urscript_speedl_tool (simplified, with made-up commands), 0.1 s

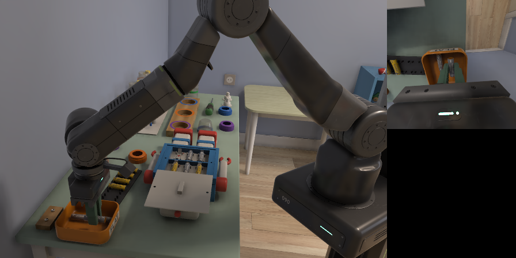R -204 536 605, 0 100 0, -11 0 -99, 13. Base. Camera 585, 2 45 89, 100 -4 0

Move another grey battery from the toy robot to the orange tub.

speedl(in_tool([0.004, 0.006, 0.088, 0.00, 0.00, 0.00]), a=5)
rq_move(255)
set_base([0.000, 0.000, 0.00])
